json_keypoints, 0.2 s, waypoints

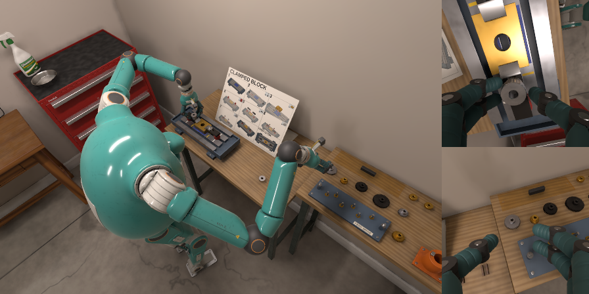R 563 -391 230, 69 -6 -72, -9 -100 0, 41, tips 0 -30 145, 12 29 146, -12 29 147. L 359 246 121, 0 0 -100, -99 13 0, 32, tips 0 25 146, 12 -24 147, -12 -24 147. Base. Camera 5 -710 1066, 28 56 -78, 82 -56 -11
{"right": {"points": [480.2, -383.6, 316.2, 566.3, -360.3, 230.3, 560.6, -421.5, 230.0], "thumb": [0.0, -29.7, 145.5], "index": [11.5, 28.7, 146.2], "middle": [-11.5, 29.1, 147.0]}, "left": {"points": [359.2, 245.8, 240.8, 333.7, 249.1, 120.8, 385.0, 242.5, 120.8], "thumb": [0.0, 24.8, 145.6], "index": [11.5, -23.7, 146.6], "middle": [-11.5, -24.4, 147.0]}, "base": [0.0, 0.0, 0.000]}

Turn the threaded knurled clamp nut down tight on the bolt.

{"right": {"points": [480.2, -383.7, 316.3, 566.3, -360.1, 230.3, 560.6, -421.9, 230.1], "thumb": [0.0, -30.6, 145.4], "index": [11.5, 28.8, 146.1], "middle": [-11.5, 29.0, 147.1]}, "left": {"points": [359.6, 244.9, 241.0, 335.4, 235.7, 121.0, 384.0, 254.1, 121.1], "thumb": [0.0, 24.9, 145.5], "index": [11.5, -23.2, 146.5], "middle": [-11.5, -24.5, 147.0]}, "base": [-0.1, -0.1, 0.000]}
